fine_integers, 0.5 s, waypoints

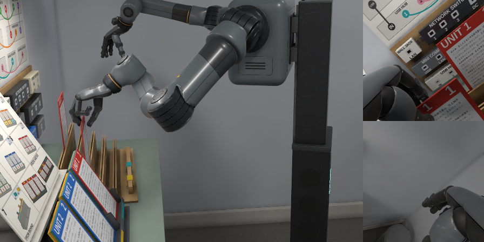R 723 -394 357, 0 0 -100, 91 -42 0, 96, tips 17 -13 122, 29 106 123, 6 107 125, -18 107 121. L 567 198 251, 23 10 -97, -89 -39 -25, 14, tips 17 -31 124, 25 -62 125, 6 -62 124, -13 -41 66. Base. Camera -176 1572 689, 29 -92 -28, -96 -29 -4
72312,-39420,35704,26444,16935,-13,9600,1685,-1271,12193,2906,10597,12349,560,10701,12461,-1797,10680,12108,56729,19793,25107,-24434,15984,-2054,1412,1679,-3138,12387,2487,-6214,12491,560,-6186,12433,-1313,-4050,6643,0,0,0

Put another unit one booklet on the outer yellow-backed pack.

72306,-39428,35711,26444,16933,-12,9600,1682,-1267,12195,2905,10594,12350,560,10697,12462,-1797,10676,12109,56744,19785,25144,-24428,15991,-2072,82,1680,-3916,12342,2369,-5382,12454,560,-5591,12438,-1316,-4057,6646,5,16,-1
